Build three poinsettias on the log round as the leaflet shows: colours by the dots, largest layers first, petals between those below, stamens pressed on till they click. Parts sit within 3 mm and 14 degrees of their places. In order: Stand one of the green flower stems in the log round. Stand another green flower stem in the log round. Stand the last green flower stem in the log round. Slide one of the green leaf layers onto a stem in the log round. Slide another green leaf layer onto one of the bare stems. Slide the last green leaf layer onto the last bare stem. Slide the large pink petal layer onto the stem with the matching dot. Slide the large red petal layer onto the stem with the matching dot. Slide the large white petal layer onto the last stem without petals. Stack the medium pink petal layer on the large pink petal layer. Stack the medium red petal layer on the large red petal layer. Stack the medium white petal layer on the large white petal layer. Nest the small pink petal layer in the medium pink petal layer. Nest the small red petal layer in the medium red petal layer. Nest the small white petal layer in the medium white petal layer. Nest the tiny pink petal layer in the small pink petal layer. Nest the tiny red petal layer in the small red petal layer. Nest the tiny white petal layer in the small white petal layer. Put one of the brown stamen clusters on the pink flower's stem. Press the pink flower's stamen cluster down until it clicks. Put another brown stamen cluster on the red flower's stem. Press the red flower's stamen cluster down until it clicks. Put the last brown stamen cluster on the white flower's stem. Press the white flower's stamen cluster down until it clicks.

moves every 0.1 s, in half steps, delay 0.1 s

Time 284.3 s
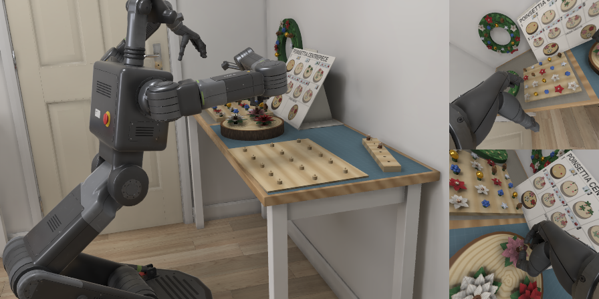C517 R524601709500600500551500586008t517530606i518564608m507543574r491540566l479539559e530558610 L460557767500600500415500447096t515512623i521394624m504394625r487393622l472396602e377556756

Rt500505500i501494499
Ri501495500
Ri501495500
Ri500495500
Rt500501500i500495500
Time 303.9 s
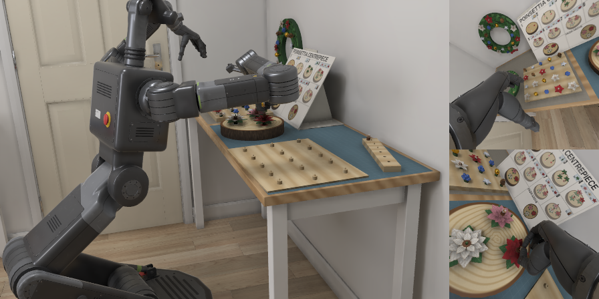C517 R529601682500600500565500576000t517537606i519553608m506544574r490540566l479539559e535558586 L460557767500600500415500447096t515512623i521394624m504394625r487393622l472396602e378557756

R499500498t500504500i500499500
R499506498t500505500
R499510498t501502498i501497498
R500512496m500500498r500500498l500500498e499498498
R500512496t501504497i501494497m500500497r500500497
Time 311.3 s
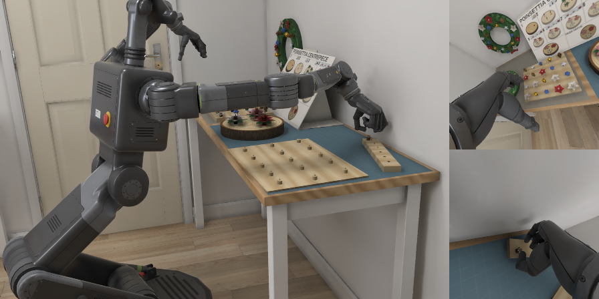C517 R612613634500600500586500449011t517528606i518566608m506544574r490540566l479539559e535563590 L460557767500600500415500447096t515512623i521394624m504394625r487393622l472396602e377557756

R499524498
R499518498
R499510498
hold
hold
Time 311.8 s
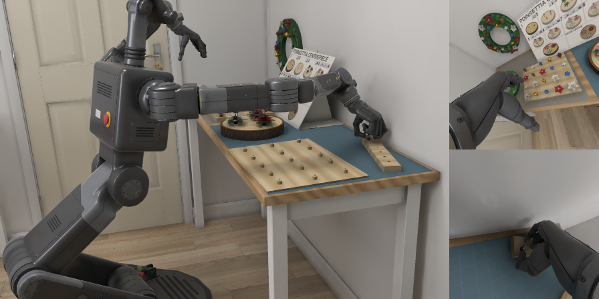C517 R612618634500600500586500449011t517528606i518566608m506544574r490540566l479539559e535566590 L460557767500600500415500447096t515512623i521394624m504394625r487393622l472396602e377557756

hold
Rt500504500i500495500
hold
Ri500495500
Rt500502500i501495500
Rt500502500i501495500
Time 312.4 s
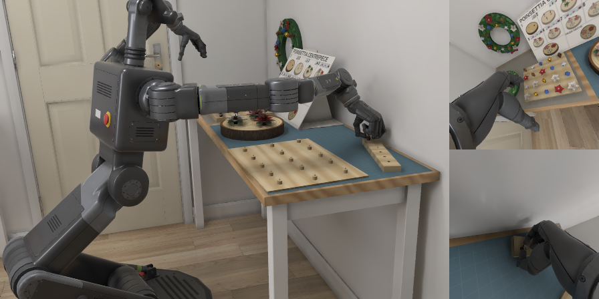C517 R612618634500600500586500449005t518532606i518561608m507544574r490540566l479539559e535566590 L460557767500600500415500447096t515512623i521394624m504394625r487393622l472396602e377557756

Rt500502500i501495500
Rt500503500i500495500
Rt500500499i500498499r500500499
Rt500502498i500498498m500500497r500500497l500500498
hold
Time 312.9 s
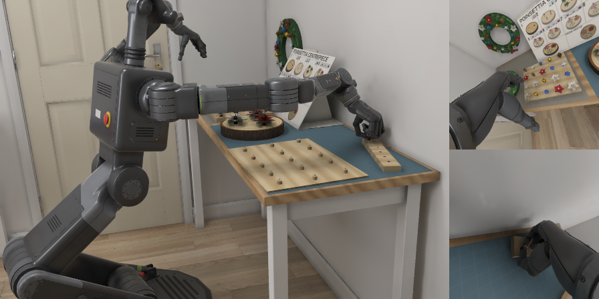C517 R612618634500600500586500449002t517533607i518557608m507544574r490540566l479539559e535566590 L460557767500600500415500447096t515512623i521394624m504394625r487393622l472396602e377557756

Rt501504498i501496498m500500497r500500497l501500497
Rt501503499m500500497r500500497
R498494496m500500497r500500497l500501498
R498490496t500503499m500500497l500501498
R499482498
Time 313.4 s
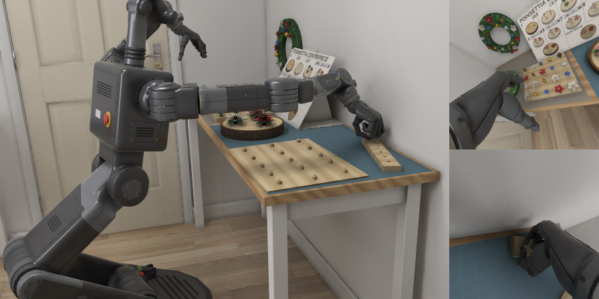C517 R612617634500600500586500449001t518534606i519556608m507544569r490540561l479540555e535566590 L460557767500600500415500447096t515512623i521394624m504394625r487393622l472396602e377557756

R499476498m500500498r500501498l500501499
R499470498
R498470496
R498476496
R499486498
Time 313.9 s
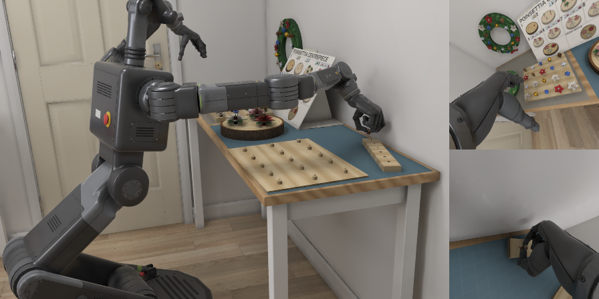C517 R612612634500600500586500449001t518534606i519556608m507544566r490541559l479541554e535564590 L460557767500600500415500447096t515512623i521394624m504394625r487393622l472396602e377557756

hold
hold
hold
R489492501500496500500
R479486507500494500500
R457476517500488500500e501482472
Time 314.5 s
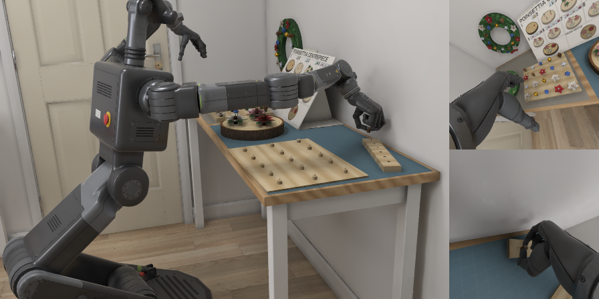C517 R611610635500600500587500450001t518534606i519556608m507544566r490541559l479541554e535563588 L460557767500600500415499447096t515512623i521394624m504394625r487393622l472396602e377557756

R436468528502484499500
R416466539502478499500
R409470543500476500500
R424482537500472500500
R440488528500468500500
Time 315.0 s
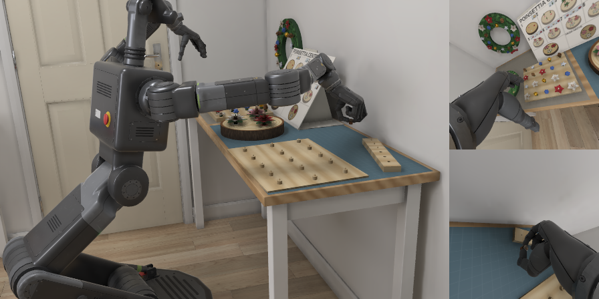C517 R597604642501600500593499462001t517534606i519556608m507544566r490541559l479541554e535560581 L460557767500600500415500447096t515512623i521394624m504394625r487393622l472396602e377557756

R438492529500464500500e498496471
R422490536500460500500e498490480
R409488543502460499500e499492485
R406488545502458499500e499494489
R406490545502458499500
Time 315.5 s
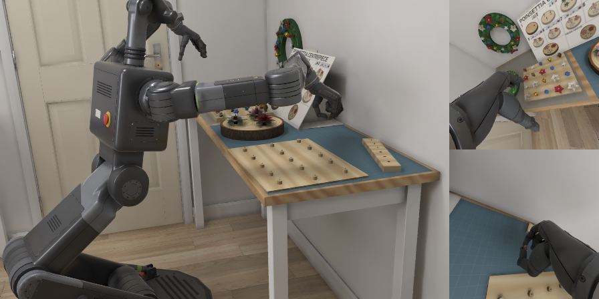C517 R577602652503600501600497494001t517534606i519556608m507544566r490541559l479541554e534558575 L460556767500600500415500447096t515512623i521394624m504394625r487393622l472396602e377557756

R407490547500458500500
R408488544500458500500
R408490544500456500500
R408488544502456499500e500492512
R408488544502458499500e500490516
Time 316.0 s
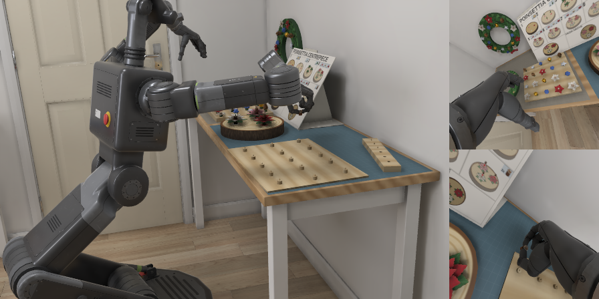C517 R555600664503600502595496530001t517534606i519556608m507544566r490541559l479541554e534557576 L460557767500600500415500447096t515512623i521394624m504394625r487393622l472396602e377557756

R408488544502458499500e500490521
R409490543500458500500
R423492538500458500500
R435492531502460499500
R427496533502464499500
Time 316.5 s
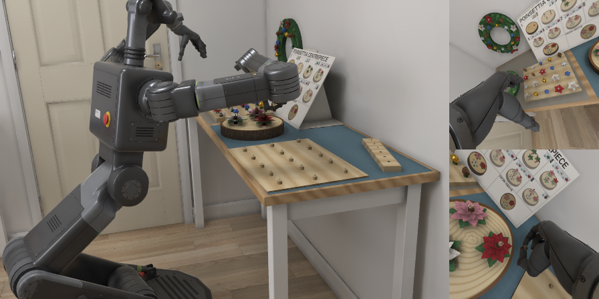C517 R535598674503600503579495561001t517534606i519556608m507544566r490541559l479541554e534556581 L460557767500600500415499447096t515512623i521394624m504394625r487393622l472396602e377557756

R411496542502468499500e497492545
R399498549500468500500
R401500548500470500500
R409502543502472499500
R422504536502476499500
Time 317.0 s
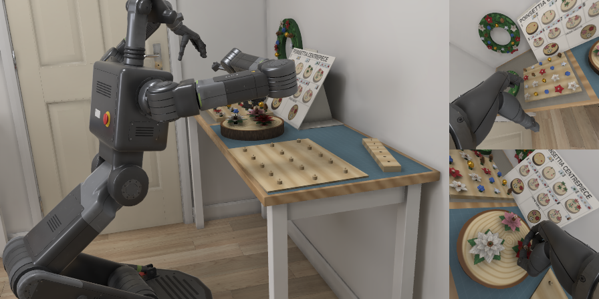C517 R516597684503600504562495578001t517534606i519556608m507544566r490541559l479541554e534555591 L459557767500600500415500447096t515512623i521394624m504394625r487393622l472396602e377556756

R444502526502482499500
R463500516500488500500
R482498505
hold
hold
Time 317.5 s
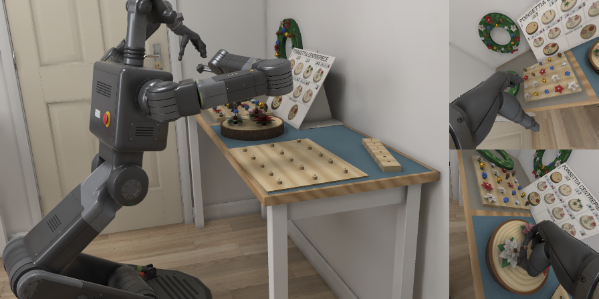C517 R503598691503600505551494586001t517534606i519556608m507544566r490541559l479541554e532555600 L460557767500600500415500447096t515512623i521394624m504394625r487393622l472396602e377556756

hold
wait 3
R500504500
R498512501
R496518502e499504507
R497518499
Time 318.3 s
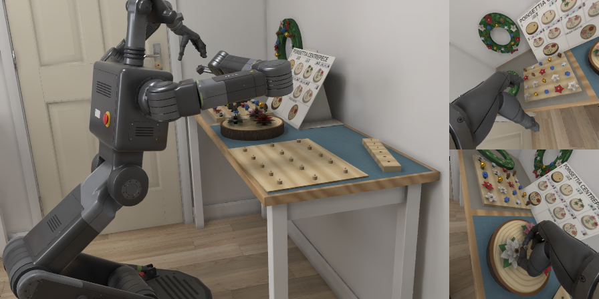C517 R503601691503600505551494586001t517534606i519556608m507544566r490541559l479541554e532556600 L460557767500600500415500447096t515512623i521394624m504394625r487393622l472396602e377556756

R499516498
R499512498
R498510496
R498508496
hold
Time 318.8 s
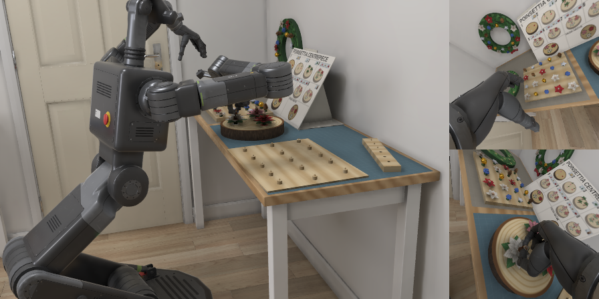C517 R503604691503600505551494586001t517534606i519556608m507544566r490541559l479541554e532558600 L460557767500600500415500447096t515512623i521394624m504394625r487393622l472396602e378557756

hold
hold
Rt501502499i500497499
Rt500501500i500499500
Rt500499500i500501500
Rt500498500
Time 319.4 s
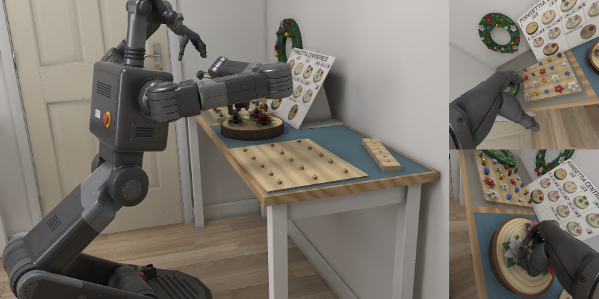C517 R503604691503600505551494586001t518534606i518557608m507544566r490541559l479541554e532558600 L460557767500600500415500447096t515512623i521394624m504394625r487393622l472396602e378557756

Ri500502499
Rt500497500i500503500
Rt500496500i500504500
Rt500498500i499505500m500500503r500500502l500500502
Rm500500505r500498503l500498503
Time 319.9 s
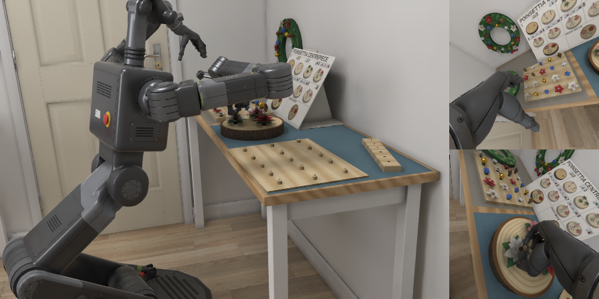C517 R503604691503600505551494586008t518529606i519561608m507544566r490541559l479541554e532558600 L460557767500600500415500447096t515512623i521394624m504394625r487393622l472396602e378557756

Rt500501500m500500506r500498503
Rt500501500m500500505r500499503l501499503
R499492498498500501500
R501484497495500503500r500500502
R501478497493500504500r500500502l500500502
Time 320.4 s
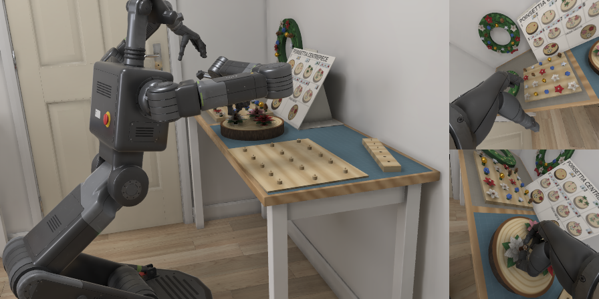C517 R503604691503600504551495586009t518530607i518564608m507544574r491540564l479539558e532557601 L460557767500600500415500447096t515512623i521394624m504394625r487393622l472396602e378557756

R501480497491500505500
Rl500500501
Rr500501501
hold
Rt500503500i500497500
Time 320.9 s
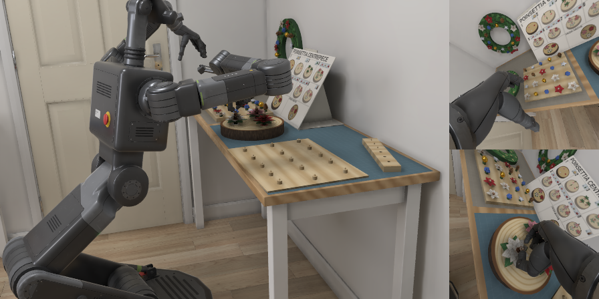C517 R503601691500600500551500586009t518530607i518564608m507544574r491540566l479539560e532555601 L460557767500600500415500447096t515512623i521394624m504394625r487393622l472396602e378557756

Rt500505500i501495500
Ri501495500
Ri501495500
Ri500495500
Rt500501500i500495500
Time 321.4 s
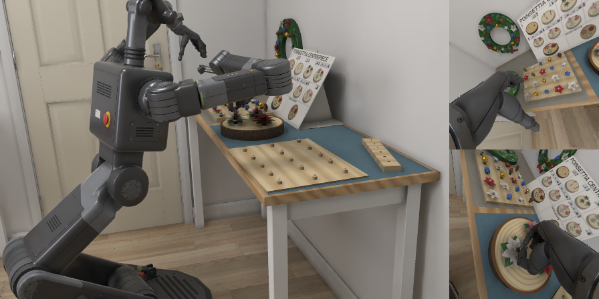C517 R503601691500600500551500586000t518535607i519557608m507544574r491540566l479539560e532555601 L460557767500600500415500447096t515512623i521394624m504394625r487393622l472396602e378557756

Rt500502500i501495500
Rt500503500i501495500
Rt500503500
Rt500503500
Rt500504500
R499502498t500505499i500500499
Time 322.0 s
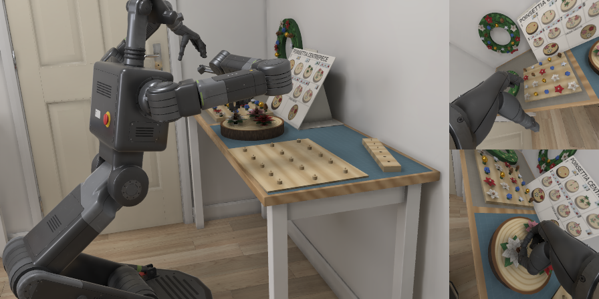C517 R503601691500600500551500586000t518538607i519551609m507544574r491540566l479539560e532555601 L460557767500600500415500447096t515512623i521394624m504394625r487393622l472396602e378557756

R501506497t500502498i500498498
R501510497t500502498i500497498m500500498r499500498l500500498
R501512497m500500497r499500497l500500497
R498514496m500500497
R498518496t501507496i501493496m500500497r500500497l500501498
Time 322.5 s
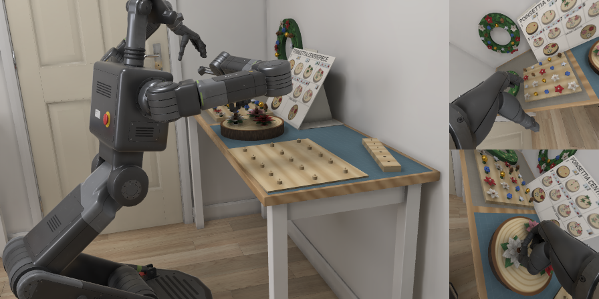C517 R503602691501600501551499586000t517540606i519551607m507544571r490540563l479539557e532557601 L459556767500600500415500447096t515512623i521394624m504394625r487393622l472396602e378557756

R500522496t502513493i503488493m500500497r500500497l501501498
R500526496t503515491i503486491m500500497l501501498
R500528496m500500497r500500497l501501498
R499532494t503515492m500500497l500500498
Rm500500497r500501497l500500498
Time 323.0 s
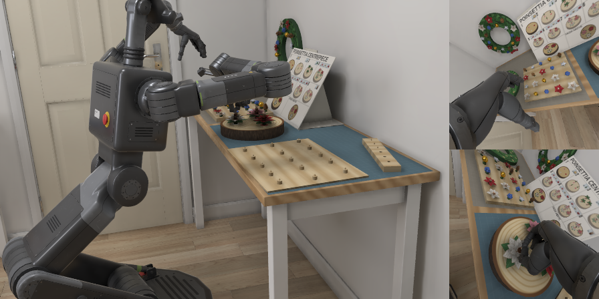C517 R503603692501600502551498586000t517540604i520550605m507544567r490540560l479541554e532558602 L459556767500600500415500447096t515512623i521394624m504394625r487393622l472396602e378557756

Rm500500497l500500498
Rr500501498l500501498
Rm500501498r500501498
Rl500501499
Rr500501499
Rr500502499
R502526495
R502520495
R502510495
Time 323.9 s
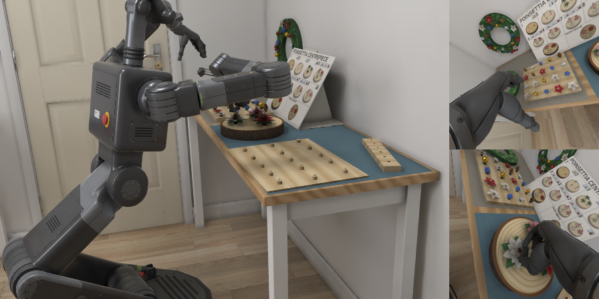C517 R503603692501600501551498586000t517540604i520550605m507545563r490543556l478542551e532558602 L459557767500600500415500447096t515512623i521394624m504394625r487393622l472396602e378557756

R501496493
R501488493e499486498
R499480494e497482499
R498480496
hold
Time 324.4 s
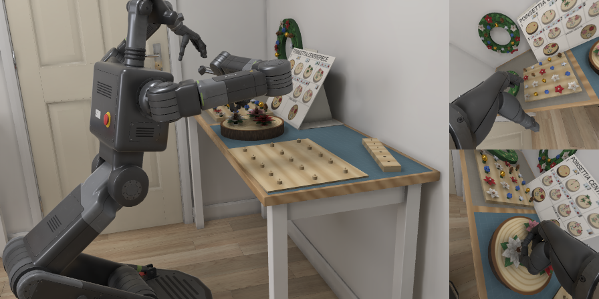C517 R503601691500600500551500586000t517541606i519550607m507545563r490543556l478542551e532556601 L460557767500600499415499447096t515512623i521394624m504394625r487393622l472396602e378557756

hold
hold
hold
R499486498
R500472496t503513492i503488492m500501499r499500499l500501499
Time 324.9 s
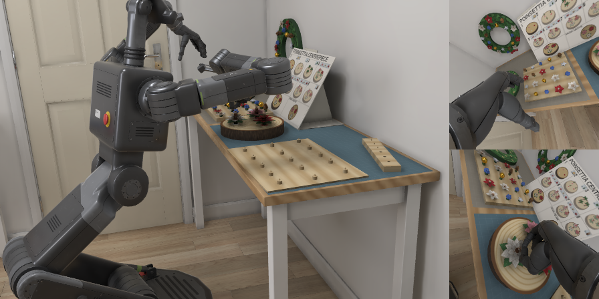C517 R503600691500600500551500586000t517541606i519550607m507545563r490543556l478542551e532555601 L460557767500600500415500447096t515512623i521394624m504394625r487393622l472396602e378556756

R500444491t502508495i502493495m500501497r499501498l500501498
R501426481t501503498i501497498
R506412458t501500499i501500500m500500499
R508414432t501499499i501501500m500499502r500499501l500499501e503460439
R512426409t500493503i499508502m499499505r500500503l501498502e505468417
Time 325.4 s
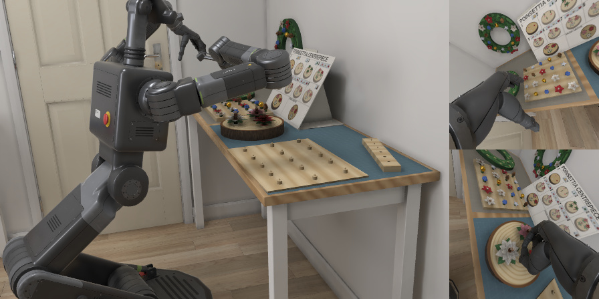C517 R504585686500600500551500586000t517539606i520551607m507546560r490544554l478543549e532547595 L460557767500600499415500447096t515512623i521394624m504394625r487393622l472396602e378556756

R512438397t499483504i497520503m499499505r500498507l502497505e502474408
R512450402t497477503i496525502m500498509r500497509l501498505
R511458412t498482501i497522500m500500506l501499507
R508468436t499489500i498512499m500500506r500499504
R504478457t500496499m500500505r500500502l500500504
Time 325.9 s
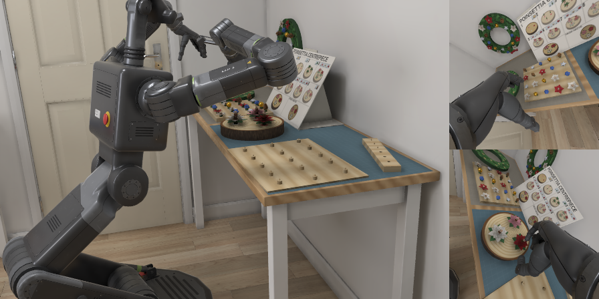C517 R506572664501600501551499586029t515516609i516578610m506544570r490540564l479539557e531543574 L460556767500600500415500447096t515512623i521394624m504394625r487393622l472396602e377556756

R500490479i500501500r500500502
R500496491i500499500m500500502
hold
hold
hold
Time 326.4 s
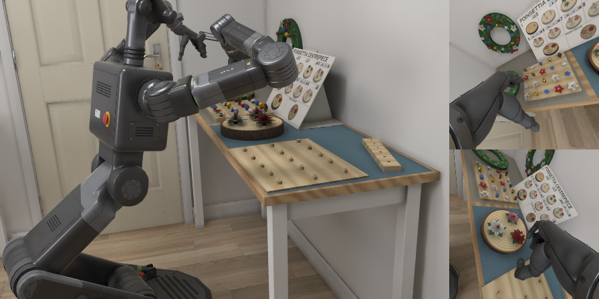C517 R507570661500600500551500586033t515514608i516580609m506544575r490540566l478539560e531543572 L460557767500600500415500447096t515512623i521394624m504394625r487393622l472396602e377556756

hold
hold
hold
hold
hold
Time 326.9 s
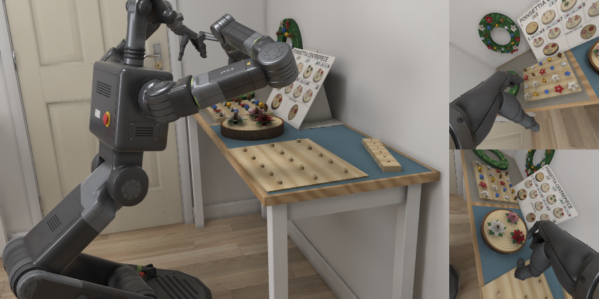C517 R507570661500600500551500586032t515514608i516580609m506544575r490540566l478539560e531543572 L460557767500600500415500447096t515512623i521394624m504394625r487393622l472396602e377556756

done
